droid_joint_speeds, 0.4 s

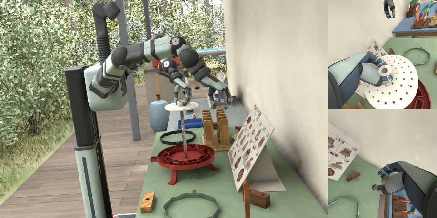R joints 139 50 33 57 56 -18 -59, 574 -549 387, 1 1 -100, 92 -39 0, 30, tips 13 18 105, 20 61 105, 5 61 105, -8 33 56. L joints 123 -8 74 88 36 -1 -3, 428 -242 340, -21 -38 -90, -87 50 -1, 27, tips 13 -19 104, 20 -58 105, 6 -59 105, -8 -36 47. Torso joints 755. Base. Camera 466 -1730 686, -8 97 -24, 99 5 -10

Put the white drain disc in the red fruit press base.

[0.00, 0.00, 0.00, 0.00, 0.00, 0.00, 0.00, 0.62, 0.000, 0.000, 0.000, 0.000, 0.000, 0.000, 0.000, 0.000, 0.000, 0.000, 0.000, 0.000, -0.05, -0.01, -0.04, 0.02, -0.03, 0.06, -0.01, 0.85, 0.000, 0.000, 0.000, 0.000, 0.000, 0.000, 0.000, 0.000, 0.000, 0.000, 0.000, 0.000, 0.000, 0.000, 0.000, 0.000]
